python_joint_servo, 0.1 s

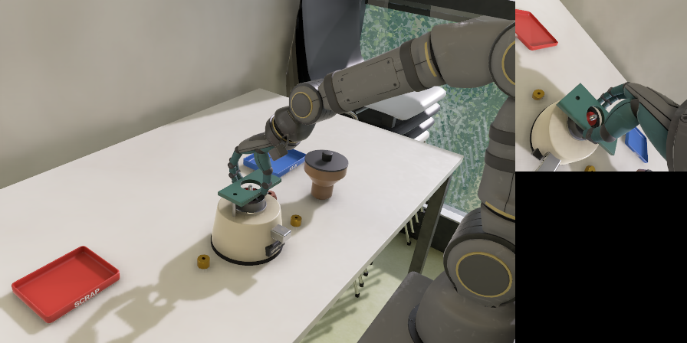R joints -3 -2 -6 125 5 20 -7, 470 -7 875, 0 -1 -100, 100 0 0, 50, tips 12 8 105, 20 71 105, 5 70 105. Torso joints 422. Base. Camera 27 594 1334, 50 -71 -50, -79 -61 6
arm.servo_j([-0.049, -0.028, -0.110, 2.177, 0.082, 0.352, -0.128])
arm.gripper.move(0.050)
arm.move_thumb(0.012, 0.008, 0.105)
arm.move_index(0.020, 0.071, 0.105)
arm.move_middle(0.005, 0.070, 0.105)
torso.move(0.422)
base.move(0.000, 0.000, 0.000)

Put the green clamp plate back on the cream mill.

arm.servo_j([-0.049, -0.020, -0.112, 2.182, 0.089, 0.339, -0.136])
arm.gripper.move(0.035)
arm.move_thumb(0.014, 0.034, 0.100)
arm.move_index(0.019, 0.058, 0.105)
arm.move_middle(0.005, 0.057, 0.103)
